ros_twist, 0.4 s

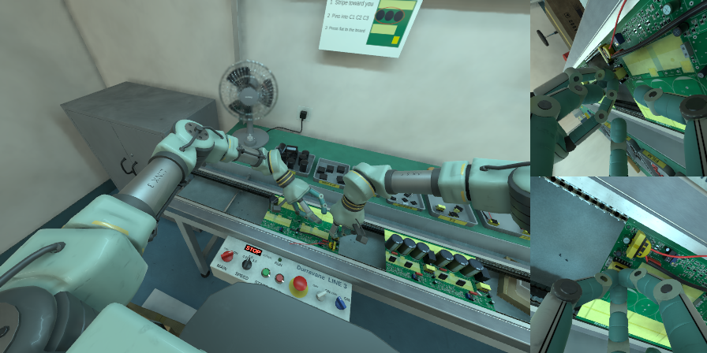R 528 -26 104, 1 0 -100, 4 100 0, 0, tips 0 -8 147, 7 3 147, -6 3 148. L 544 49 133, -18 -80 -58, 2 59 -81, 36, tips 0 26 146, 23 -13 147, -23 -13 147. Base. Head 22 42. Camera 104 75 680, 69 26 -68, 38 -93 3

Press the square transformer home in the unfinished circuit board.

right_twist: {linear: {x: 0.000, y: 0.000, z: 0.001}, angular: {x: 0.00, y: 0.00, z: 0.00}}
right_gripper: {position: 0.063}
right_thumb: {thumb_x: 0.000, thumb_y: 0.085, thumb_z: -0.078}
right_index: {index_x: -0.093, index_y: -0.054, index_z: -0.128}
right_middle: {middle_x: 0.092, middle_y: -0.052, middle_z: -0.131}
left_twist: {linear: {x: 0.000, y: 0.000, z: 0.000}, angular: {x: 0.00, y: 0.00, z: 0.00}}
left_gripper: {position: 0.036}
left_thumb: {thumb_x: 0.000, thumb_y: 0.000, thumb_z: 0.000}
left_index: {index_x: 0.000, index_y: 0.000, index_z: 0.000}
left_middle: {middle_x: 0.000, middle_y: 0.000, middle_z: 0.000}
cmd_vel: {linear: {x: 0.000, y: 0.000}, angular: {z: 0.000}}
head: {pan: 0.00, tilt: 0.00}
